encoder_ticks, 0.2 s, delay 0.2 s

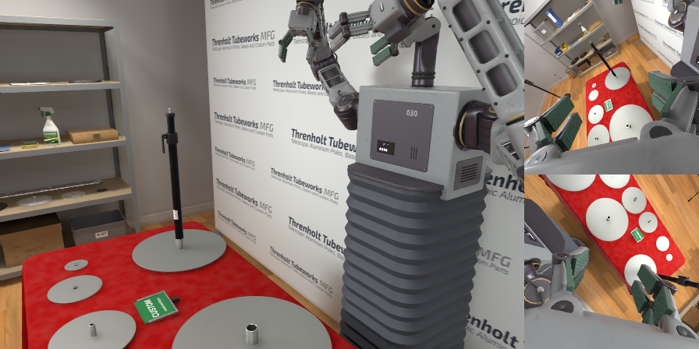R joints 46 122 15 121 -33 101 2, 256 -314 761, 35 16 -92, 59 -80 8, 81. L joints 76 43 -22 111 -62 90 -24, 422 106 768, 8 -86 -51, -97 6 -24, 112. Torso joints 447. Camera 1052 734 736, -51 -81 -27, -84 54 -1
2572,3431,2224,3421,1670,3200,2066,81,2917,2534,1802,3315,1341,3068,1780,112,447

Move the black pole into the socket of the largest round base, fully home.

2570,3300,2095,3423,1543,3101,1996,81,2918,2534,1803,3316,1342,3069,1782,112,447
